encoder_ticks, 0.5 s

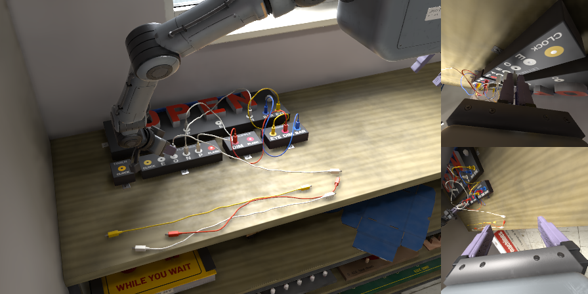R joints -53 50 34 132 -73 -5 -70, 209 -319 240, 13 51 -85, -18 -83 -53, 94. L joints 28 64 -86 59 -8 42 36, 375 472 39, 35 -60 -72, 87 50 0, 11. Torso joints 627. Base. Camera -694 687 897, 74 -27 -62, -34 -94 0
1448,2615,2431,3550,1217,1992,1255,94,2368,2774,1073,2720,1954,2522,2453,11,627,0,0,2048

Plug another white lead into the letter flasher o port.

1446,2615,2434,3550,1215,1993,1254,94,2364,2744,1068,2682,1952,2528,2450,0,627,0,0,2048
